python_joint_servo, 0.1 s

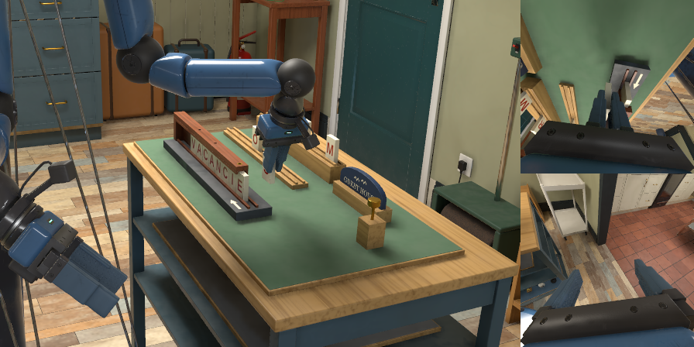R joints 60 -11 111 50 -80 91, 403 -439 223, 80 12 -58, 34 -90 28, 94. L joints 2 4 92 -17 -109 126, 410 291 123, -24 27 -93, -74 -67 0, 11. Torso joints 811. Base. Camera 793 -1176 720, -25 89 -38, 96 29 4
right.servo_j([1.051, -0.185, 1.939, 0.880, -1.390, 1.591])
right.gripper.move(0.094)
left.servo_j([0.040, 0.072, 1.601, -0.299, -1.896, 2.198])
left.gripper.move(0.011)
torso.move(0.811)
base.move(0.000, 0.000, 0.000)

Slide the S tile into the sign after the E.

right.servo_j([1.053, -0.186, 1.941, 0.881, -1.392, 1.590])
left.servo_j([-0.050, 0.037, 1.609, -0.268, -1.894, 2.300])
left.gripper.move(0.000)
